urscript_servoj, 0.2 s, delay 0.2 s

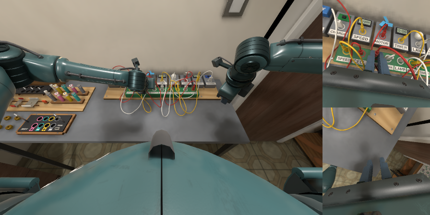R joints 108 56 -108 126 78 -90 25, 410 -256 146, 24 -24 -94, 66 -67 34, 20. L joints 92 27 -112 105 37 -67 96, 562 84 80, 71 -1 -70, -1 -100 0, 10. Torso joints 375. Base. Head 0 52. Camera 105 0 476, 62 0 -79, 0 -100 0
servoj([1.8853, 0.9738, -1.8875, 2.2035, 1.3670, -1.5711, 0.4400]) # right
rq_move(208) # right
servoj([1.6050, 0.4782, -1.9469, 1.8245, 0.6541, -1.1611, 1.6761]) # left
rq_move(233) # left
set_torso([0.375])
set_base([0.000, 0.000, 0.0000])
set_head([0.0022, 0.9057])

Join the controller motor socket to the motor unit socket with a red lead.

servoj([1.8848, 0.9726, -1.8878, 2.2027, 1.3668, -1.5710, 0.4410]) # right
servoj([1.5910, 0.4762, -1.9455, 1.8083, 0.6533, -1.1448, 1.6738]) # left
rq_move(255) # left
set_base([0.000, 0.000, -0.0001])
